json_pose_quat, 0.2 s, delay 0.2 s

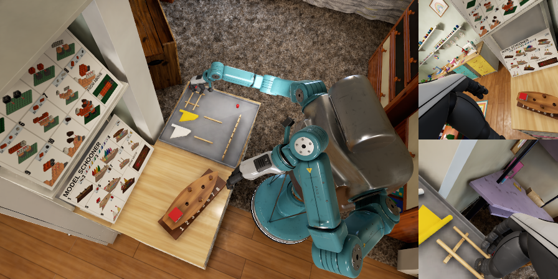R 450 -636 92, 1 0 -100, 80 -60 1, 19, tips 15 29 124, 21 63 126, 4 64 125. L 448 71 571, 0 0 -100, -100 0 0, 96, tips 15 12 123, 21 -106 124, 4 -106 125. Base. Camera 622 282 1273, -12 -45 -88, -97 26 0
{"right": {"position": [0.450, -0.636, 0.092], "rotation": [0.001, 0.893, 0.450, 0.003], "gripper": 0.019, "thumb": [0.015, 0.029, 0.124], "index": [0.021, 0.063, 0.126], "middle": [0.004, 0.064, 0.125]}, "left": {"position": [0.448, 0.071, 0.571], "rotation": [0.002, 0.707, -0.707, -0.001], "gripper": 0.096, "thumb": [0.015, 0.012, 0.123], "index": [0.021, -0.106, 0.124], "middle": [0.004, -0.106, 0.125]}, "base": [0.000, 0.000, 0.000]}

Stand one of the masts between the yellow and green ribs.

{"right": {"position": [0.450, -0.636, 0.077], "gripper": 0.017, "thumb": [0.015, 0.031, 0.124], "middle": [0.004, 0.063, 0.125]}}
